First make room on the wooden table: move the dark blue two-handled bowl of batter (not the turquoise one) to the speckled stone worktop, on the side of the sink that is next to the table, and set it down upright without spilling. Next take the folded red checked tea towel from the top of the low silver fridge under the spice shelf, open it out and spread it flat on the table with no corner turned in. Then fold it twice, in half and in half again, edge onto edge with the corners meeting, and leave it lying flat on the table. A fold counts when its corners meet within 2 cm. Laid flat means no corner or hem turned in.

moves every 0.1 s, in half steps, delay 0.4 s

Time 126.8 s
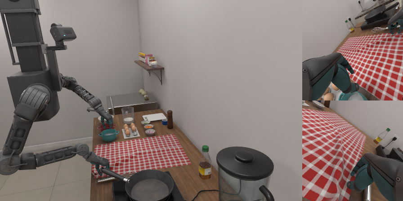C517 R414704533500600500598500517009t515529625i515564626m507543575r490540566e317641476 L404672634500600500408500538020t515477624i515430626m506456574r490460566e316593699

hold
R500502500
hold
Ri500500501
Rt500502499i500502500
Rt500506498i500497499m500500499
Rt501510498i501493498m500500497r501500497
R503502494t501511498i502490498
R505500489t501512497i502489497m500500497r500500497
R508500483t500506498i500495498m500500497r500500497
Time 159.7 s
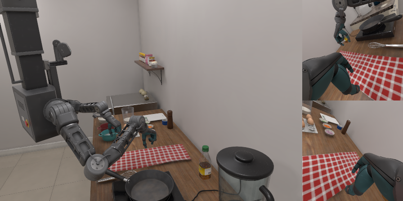C517 R486670555499600500567501574027t515518624i515576625m507543574r490540566e426646462 L427669591500600500409500542027t515482625i515424626m506457574r490459566e335635657

R496502558500490500500 L482500536500490500500 B500501474
R496498556502488500500 L482498534500490500500 B500501474
R494500556502488500500 L480502534500490500500 B501500473
R496500556500490500500 L484502532500490500500 B500500473
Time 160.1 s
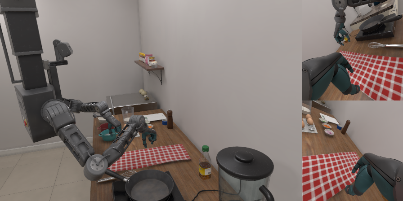C517 R485670555499600499567501574027t515518624i515576625m507543574r490540566e425647463 L427669590500600500410500543027t515482625i515424626m506457574r490459566e338635660

R496500554500490500500 L486500533500490500500 B500501474
R492500553500490500500 L480500532500488500500 B500501474
R496500556500490500500 L482500536500488500500 B500500474
R496498554500490500500 L484500532500490500500 B500500475
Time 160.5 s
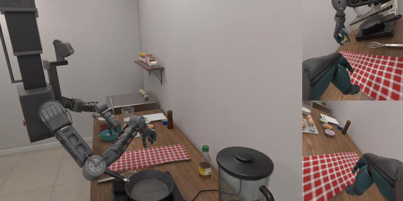C517 R486670555499600500567501574027t515518624i515576625m507543574r490540566e423649465 L427669590500600500410500543027t515482625i515424626m506457574r490459566e340634663

R497500550500490500500 L485500531500490500500 B500500476
R496500552500490500500 L485500531500490500500 B500501476
R494502552500490500500 L484500532500490500500 B500501476
R495500550500490500500 L485500529500492500500 B500501476
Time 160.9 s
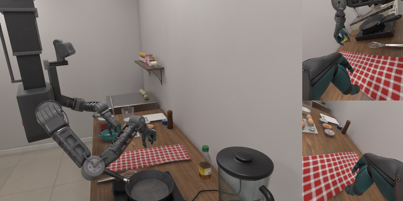C517 R486669555499600500567501574027t515518624i515576625m507543574r490540566e421650467 L427669590500600500409500542027t515482625i515424626m506457574r490459566e343634666

R497498548500492498500 L485500529500492500500 B500500477
R497500544500492500500 L485500527500492500500 B500500478
R497500544500492500500 L487500527500492500500 B500500479
R495500544500492500500 L487500527502492502500e482486516 B500500480
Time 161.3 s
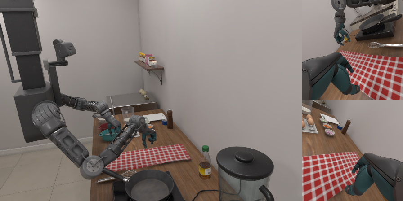C517 R486670555498600500567501574027t515518624i515576625m507543574r490540566e419650469 L427669590500600500409501542027t515482625i515424626m506457574r490459566e345633669

R495500542500492500500 L487500525500492500500 B500500481
R498500538500492500500 L489500525500492500500 B500501482
R498500536500492500500 L489500523500492500500 B501501482
R496500536502494500500 L490500521500494500500 B500500483
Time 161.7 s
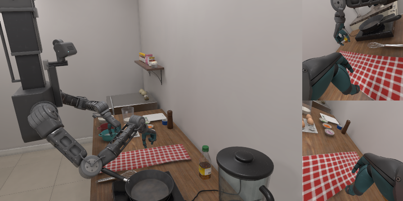C517 R486670555499600500567501574027t515518624i515576625m507543574r490540566e417650471 L427669590500600500410500543027t515482625i515424626m506457574r490459566e348631671

R499500532500494500500 L492500519500494500500 B500500484
R495500528500494500500 L488500517500494500500 B500500486
R499500528500494500500 L492500517500494500500 B500500487
R499500528 L494500517 B500500488
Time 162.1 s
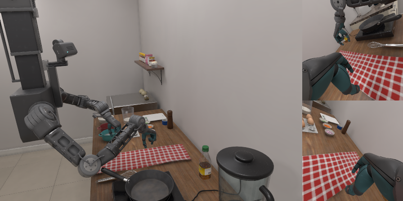C517 R486670555498600500567501574027t515518624i515576625m507543574r490540566e415650472 L427669590500600500410500543027t515482625i515424626m506457574r490459566e350630674

R497500524500496500500 L493502513500496500500 B500500489
R500500520500496500500 L495500513500496500500 B500500490
R500500516 L495500511500496500500 B500500491
R498500516500498500500 L495498510 B500501493
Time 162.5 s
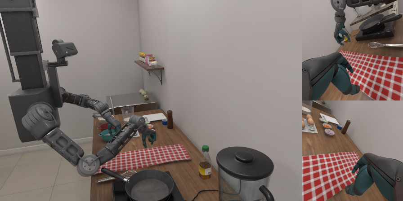C517 R486669555498600500567501574027t515518624i515576625m507543574r490540566e414649473 L427669590500600500410500543027t515482625i515424626m506457574r490459566e352628675

R498498514500498498500 L495500508500498500500 B500501494
R499500512 L497500508 B500500495
R501500506500498500500 L500500504500498500500 B500500496
hold
